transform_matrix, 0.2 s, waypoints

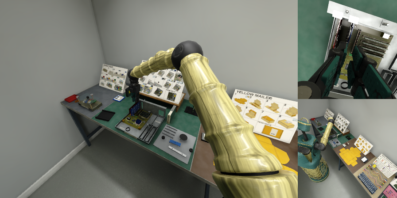R 932 -39 171, 0 0 -100, -63 -78 0, 13. Base. Head -10 35. Camera 137 -16 727, 81 -14 -57, -17 -98 0
matrix: 0.775 -0.632 -0.001 0.932 -0.632 -0.775 -0.001 -0.039 0.000 0.001 -1.000 0.171; gripper: 0.013
base: 0.000 0.000 0.000
head: -0.174 0.612

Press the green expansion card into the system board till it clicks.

matrix: 0.776 -0.631 0.000 0.932 -0.631 -0.776 0.002 -0.039 -0.001 -0.002 -1.000 0.171
base: 0.000 0.000 -0.001
head: -0.172 0.611
